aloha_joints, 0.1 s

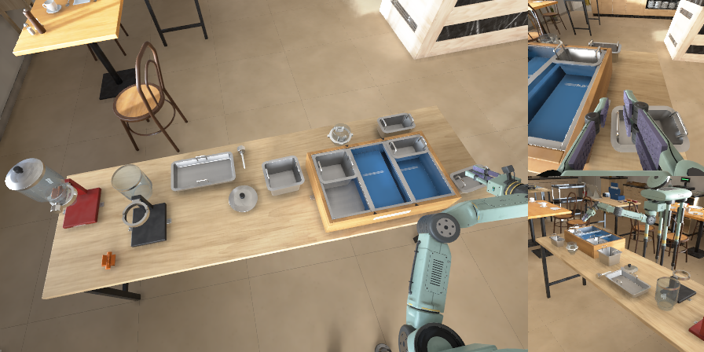R joints 22 105 95 73 129 99 -97, 750 -495 177, 82 11 -57, 13 -99 0, 24. Torso joints 561. Base. Camera 360 387 1194, 49 -3 -87, -19 -98 -7
[0.375, 1.829, 1.657, 1.267, 2.255, 1.728, -1.685, 0.20, 0.561, 0.000, 0.000, 0.000]

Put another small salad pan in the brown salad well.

[0.392, 1.813, 1.667, 1.268, 2.263, 1.730, -1.705, 0.20, 0.561, 0.000, 0.000, 0.000]
